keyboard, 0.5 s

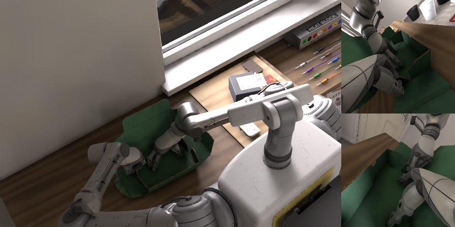R -148 1587 1131, -3 100 -4, -92 -4 -39, 104, tips 9 -11 133, 26 112 135, 7 113 135, -11 44 71. L -270 1563 1081, -8 99 12, -85 0 -52, 0, tips 19 -44 122, 19 -58 123, 7 -48 68, -12 -47 60. Base. Camera 2383, -6 75 66, 100 8 0

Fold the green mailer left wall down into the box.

R> f1 x12 L> d2 f10 s3
